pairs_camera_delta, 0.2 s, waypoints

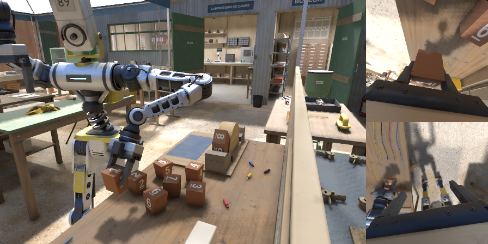R -497 -98 669, 1 96 30, -98 -5 20, 110. L -214 180 728, -27 94 -20, 85 14 -50, 58. Base. Camera 507, -1 -96 -30

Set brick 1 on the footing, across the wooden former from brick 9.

R: position x=+0 y=+0 z=+0 | L: position x=-1 y=-11 z=-3 rotation rx=-0.1 ry=+0.0 rz=+0.0 grip=-10 | base forward=+0 left=+0 turn_left=+0.0
